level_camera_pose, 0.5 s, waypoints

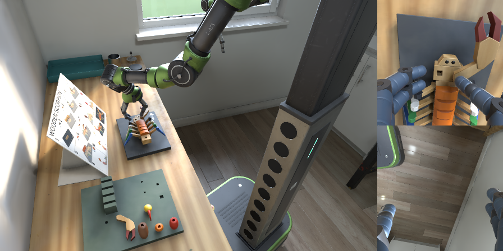R 175 644 1470, 0 100 0, -63 0 78, 126, tips 0 -75 146, 12 74 147, -12 74 147. L -230 763 940, 1 100 0, 93 -1 37, 41, tips 0 30 145, 12 -28 147, -12 -28 147. Base. Camera 851, 2 66 75, 100 -3 0
R544661618500600500437500578126t500500500i500500500m500500500 L443691485501600500593499537041t500500500i500500500m500500500 B500500500

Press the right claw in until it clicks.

L443695485500600500593500538040t500499500
